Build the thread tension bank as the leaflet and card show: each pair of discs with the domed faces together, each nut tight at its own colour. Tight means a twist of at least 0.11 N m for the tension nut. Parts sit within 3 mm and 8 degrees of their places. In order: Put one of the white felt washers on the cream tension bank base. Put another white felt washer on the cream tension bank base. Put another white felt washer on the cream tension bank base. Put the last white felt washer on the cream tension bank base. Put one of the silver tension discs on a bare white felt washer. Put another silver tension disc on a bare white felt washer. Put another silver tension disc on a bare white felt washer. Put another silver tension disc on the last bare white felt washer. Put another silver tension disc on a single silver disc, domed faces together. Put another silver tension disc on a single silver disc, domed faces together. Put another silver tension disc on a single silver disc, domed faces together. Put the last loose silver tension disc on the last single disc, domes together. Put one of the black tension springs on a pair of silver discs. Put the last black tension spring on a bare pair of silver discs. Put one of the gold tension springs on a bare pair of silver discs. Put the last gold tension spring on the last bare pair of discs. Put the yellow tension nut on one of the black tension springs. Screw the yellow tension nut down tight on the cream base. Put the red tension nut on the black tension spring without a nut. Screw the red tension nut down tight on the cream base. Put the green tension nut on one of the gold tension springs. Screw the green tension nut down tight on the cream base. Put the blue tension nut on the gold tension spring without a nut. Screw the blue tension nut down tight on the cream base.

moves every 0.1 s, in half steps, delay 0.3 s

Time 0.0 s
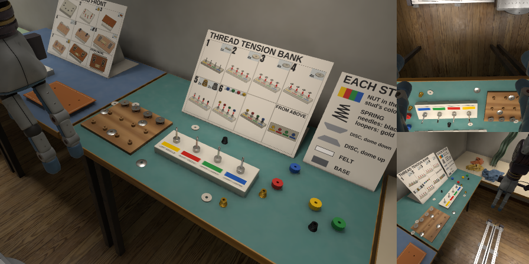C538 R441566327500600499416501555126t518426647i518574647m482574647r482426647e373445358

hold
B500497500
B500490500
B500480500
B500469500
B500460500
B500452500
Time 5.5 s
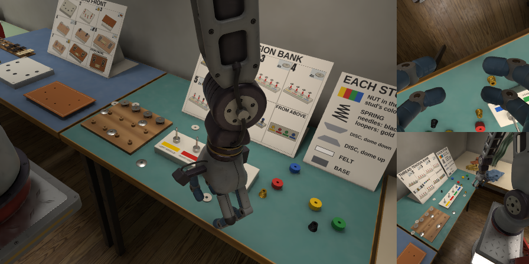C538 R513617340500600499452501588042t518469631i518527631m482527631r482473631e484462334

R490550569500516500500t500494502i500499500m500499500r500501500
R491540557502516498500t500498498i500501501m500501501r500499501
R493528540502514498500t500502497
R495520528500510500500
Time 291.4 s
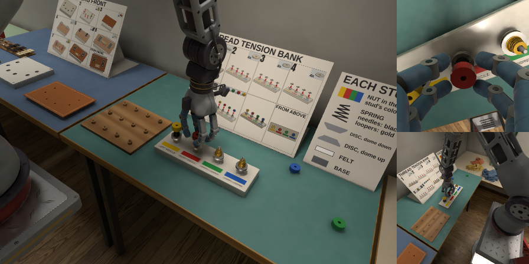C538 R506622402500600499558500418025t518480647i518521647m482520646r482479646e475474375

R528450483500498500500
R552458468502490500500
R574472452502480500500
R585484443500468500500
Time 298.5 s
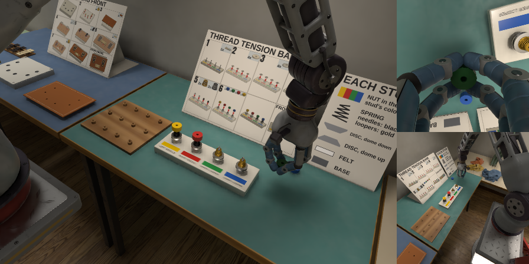C538 R552615371501600500421500561000t519494646i518508646m482510645r482491646e494479351

R419500553502428500500
R428500550502432502500
R441500541500440502500
R454500531500452500500
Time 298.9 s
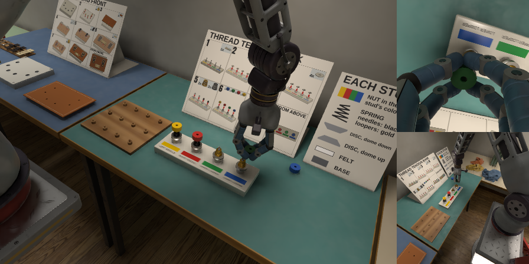C538 R535615383501600500401501512000t519494646i518508646m482510645r482491646e486474360

R467498522502466500500
R482498514502478500500
R491500505
hold
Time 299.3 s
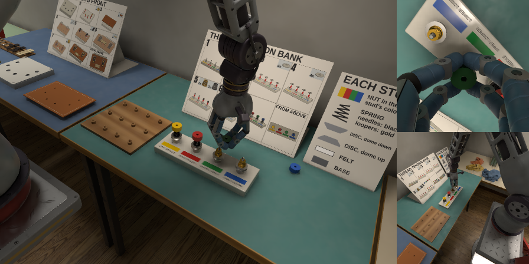C538 R522615391500600500405500469000t519494646i518508646m482510645r482491646e481471364

hold
hold
R502510500
R504520498
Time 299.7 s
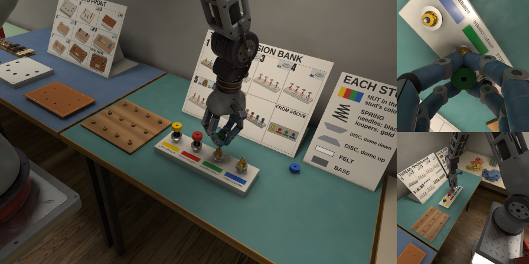C538 R521615392500600500406500465000t519494646i518508646m482509645r482491646e480471365

R504520498
R502514498
R500512500
R500512500
R500510500
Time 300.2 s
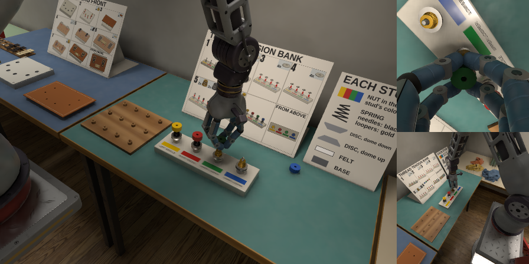C538 R522618392500600500406500465000t519494646i518508646m482509645r482491646e482474366

R500508500
R500506500
R500506500500508500500
R500504500498548500500
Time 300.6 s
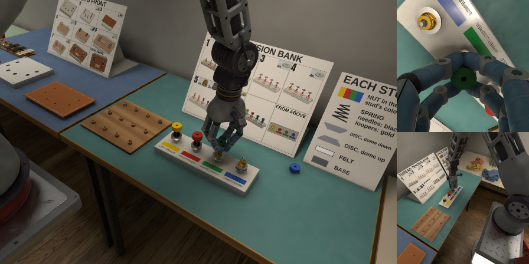C538 R522620392500600500406500465000t519494646i518508646m482509645r482491646e483475367

R500502498498594500500
R500502498500618500500
R498502498500622500500
R498502500498624500500
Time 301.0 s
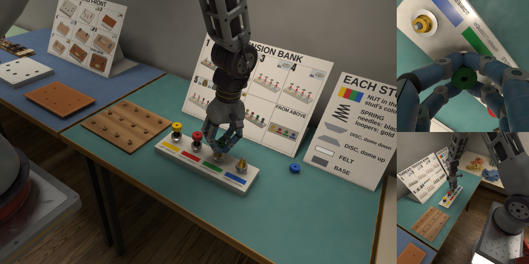C538 R522621392500600500400500498000t519494646i518508646m482511646r482492646e484476367

R498502500498624500500
R498502500500622500500
R498500502500622500500
R500500502500622500500
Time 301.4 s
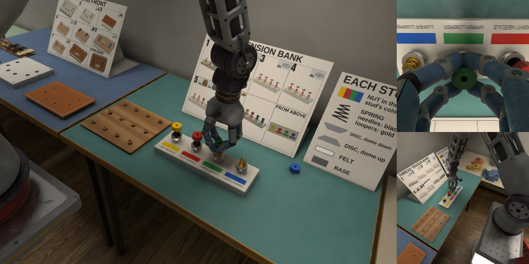C538 R521621392500600500428500569000t519494646i518508646m482511646r482492646e484476367

R500502502500624500500
R502502502500624500500
R502500502498622500500
R502500502498622500500
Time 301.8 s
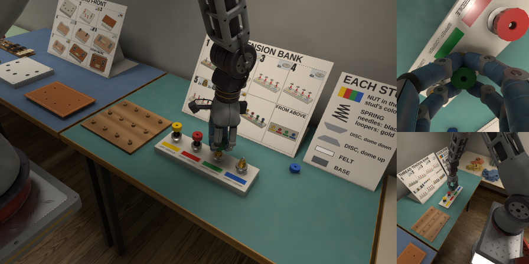C538 R521621392500600500508500600000t519493646i518507646m482510646r482492646e484475367

R502500500500622500500
R502500500500622500500
R502500500500624500500
R502500500500624500500
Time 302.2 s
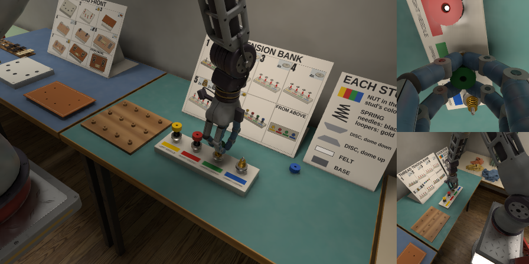C538 R521621392500600500583500556000t519493646i518507646m482510645r482491646e484476367

R500500500500622500500
R500500500498622500500
R500500500498622500500
R500500500498622500500
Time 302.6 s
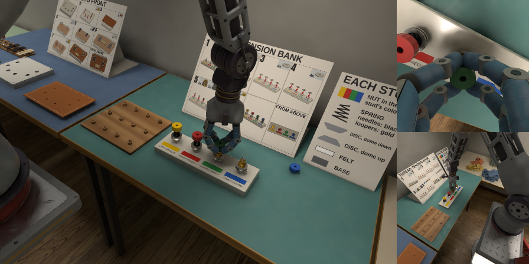C538 R521621392500600500595500470000t519493646i518507646m482510645r482491646e484476367

R500500500498622498500
R500500500498622498500
R500500500500622500500
R500500500500624500500
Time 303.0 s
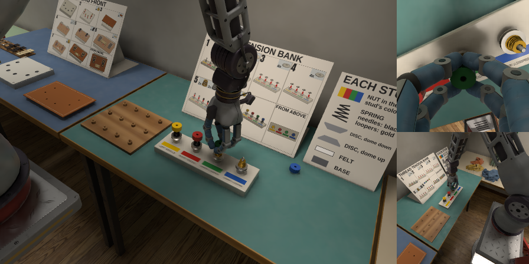C538 R521621392500600500537500407000t519493646i518507646m482510645r482491646e484476367

R500500500500616500500
R500500500498572500500
R500500500500528500500
hold
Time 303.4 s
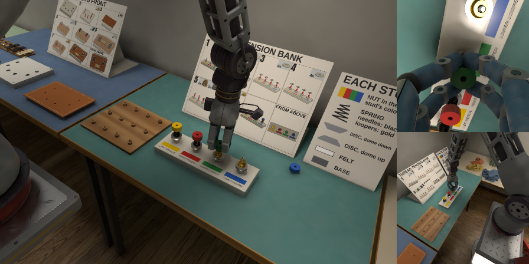C538 R522621392500600500451500413000t519493646i518507646m482510646r482491646e484476367

R500500500500500500500
hold
hold
hold
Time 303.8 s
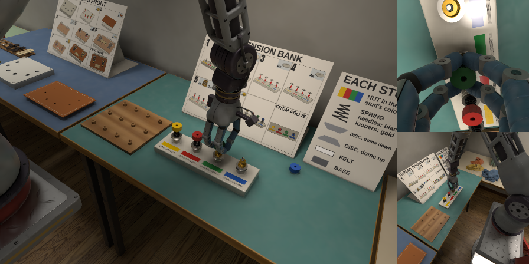C538 R522621392500600500433500426000t519493646i518507646m482510646r482492646e484476367

Rt500500499i500499499m500498500r500502499
R500500502500498500500t500494500i500505500m500503500r500496500
R500500500500490500500t500490501i500509501m500506501r500492501
R500500500500450500500t499490501i500510501m500507501r500492501
R500500500500406500500i500508501m500506501r500493501
R500500500500382500500t500499500i500503500m500502500r500497500
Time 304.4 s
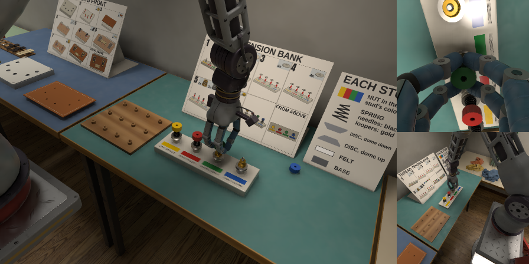C538 R522621392500600500436500423007t519488646i518511646m482513646r482488646e484476367

R500500500502378500500
R500500500502378502500i500499500
R500500500500378500500r500501500
R500500500500378500500
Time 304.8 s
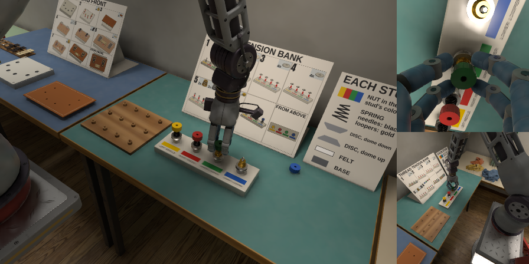C538 R522621392500600500507500400019t518483646i518518647m482517647r482482647e484476367

R498500500502378500500
R500500500502378500500
R500500500500378500500
R500500500500378500500
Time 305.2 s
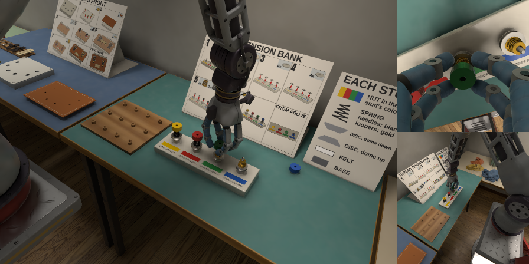C538 R521621392500600500582500443018t519483646i518517647m482517646r482483647e484476367

R500500500500378502500
R500498500502378502500
R500500500502378500500
R500500500502378500500
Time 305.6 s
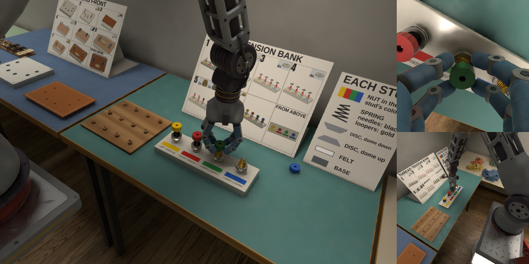C538 R521621392500600500596500527018t519483646i518517647m482517646r482483647e484476367

R500500500500376500500
R500500500500376500500
R500500500500378500500
R500500500502378500500
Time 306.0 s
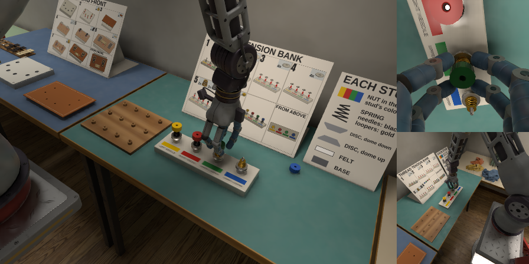C538 R521621392500600500549500587018t519483646i518517647m482517646r482483647e484476367

R500500500502378500500
R500500500500378500500
R500500500500378500500
R500500500500378500500
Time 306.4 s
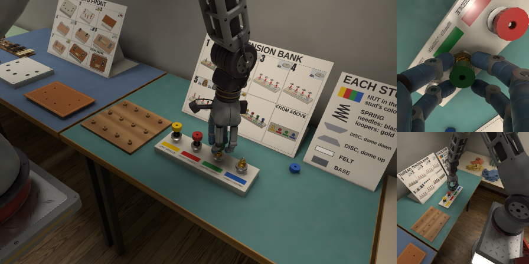C538 R521621392500600500463500593018t519483646i518517647m482517646r482483647e484476367

R500498500500378500500t500501500i500498500m500499500r500502500
R500500500500378500500t500505500i500494500m500495500r500505500
R500500500502386500500r500505500
R500500500502426500500t500505500i500494500m500495500r500505500
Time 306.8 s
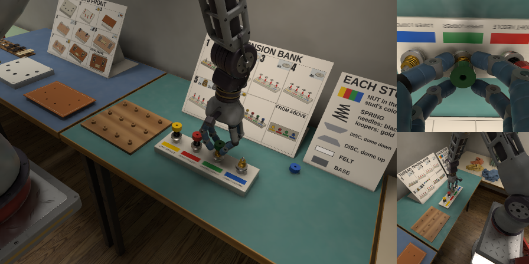C538 R522621392500600500405500530018t519483646i518517647m482517646r482483647e483476367

R500500500500472500500t500505500i500494500m500495500r500505500
R500500500t500505500i500499499m500495500r500505500
Rt500499500m500500499r500506500
R500500500500508500500t500503499i500493498m500496498r500505498
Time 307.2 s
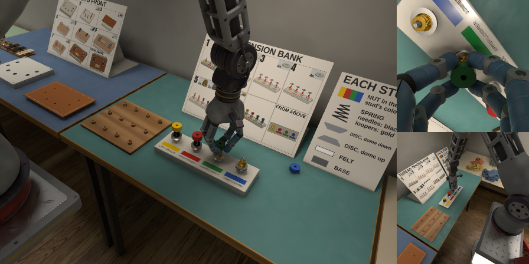C538 R521621392500600500406500465006t519489647i518511648m482512647r482489647e483475367

R500502500500550500500t500509496i500484494m500487495r500513494
R500502500500594500500t500513495i500480492m500482493r500517491
R500500500500618500500t500512494i500481491m500483492r500517491
R500500500498622500500t499512494i500480490m500482491r500519490
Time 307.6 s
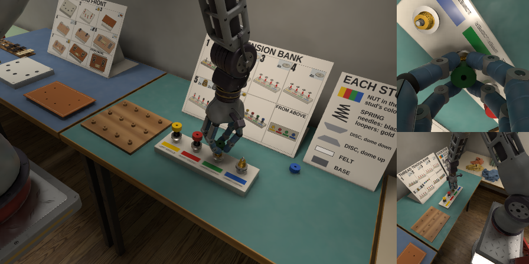C538 R522621392500600500404500470003t519491647i518510647m482510646r482492647e484476367

R502500500498622500500t499513494i500478489m500480490r500521489
R502500500500622500500t499513493i500477488m500480489r500522488
R502500500500624500500m500480489
R502500500498624500500
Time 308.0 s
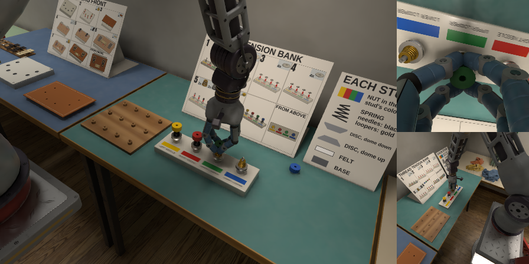C538 R521621392500600500414500551000t520497644i518505646m482507645r482494646e484476367

R502500500498622500500
R500500500500622500500
R500500498500622500500
R500500498498622500500
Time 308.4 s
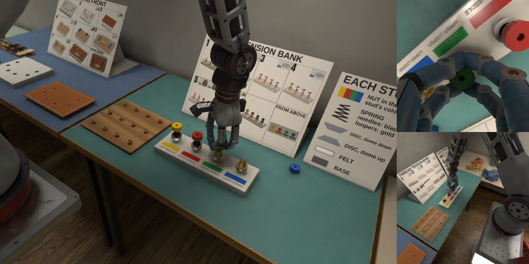C538 R521621392500600500497500600000t520498644i518505646m482506645r482494646e484476367

R500500500498624500500
R500500500500624500500
R500500500500622500500
R500500500500622500500
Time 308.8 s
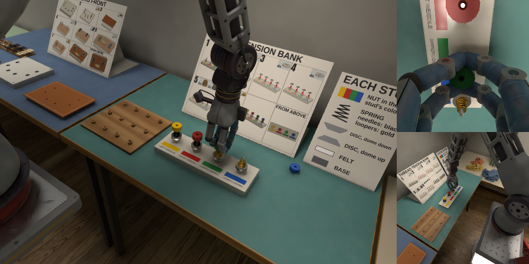C538 R522621392500600500568500573000t520498644i518505646m482506645r482494646e484476367

R500500500500622500500
R500500500500622500500
R500500502498622500500
R500500502498624500500
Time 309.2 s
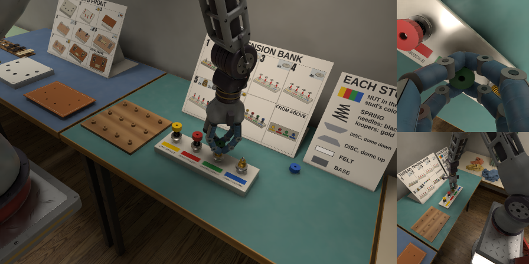C538 R522622392500600500598500481000t520498644i518505646m482506645r482494646e484476367

R500500502500624500500
R500500502500622500500
R500500502498622500500
R502500502498622500500t499510495m500480490
